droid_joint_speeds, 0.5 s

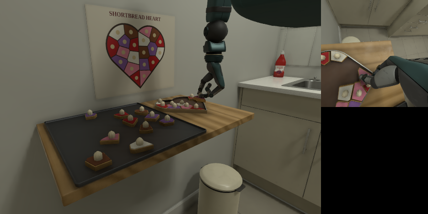R joints 34 52 121 7 116, 403 -200 61, 52 31 -80, -69 -41 -60, 0, tips 47 35 121, 20 45 118, 5 40 64. Torso joints 841. Base. Camera 26 406 234, 68 -68 -30, -71 -71 -1

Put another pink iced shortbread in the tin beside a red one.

[0.01, 0.03, -0.01, -0.03, 0.04, 1.00, 0.000, 0.000, 0.000, 0.000, 0.000, 0.000, 0.000, 0.000, 0.000, 0.000, 0.000, 0.000, 0.000]
